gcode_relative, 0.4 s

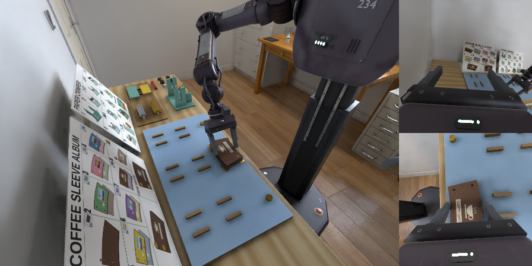R 402 -148 51, 14 51 -85, 96 -26 0, 77. L 402 294 271, 86 -51 -7, -49 -86 14, 110. Base. Camera 803 205 571, -47 -60 -64, -77 64 -3

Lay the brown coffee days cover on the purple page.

T1 G91 G1 X0.6 Y-1.3 Z-4.4 A0.0 B0.0 C0.0 S68.0
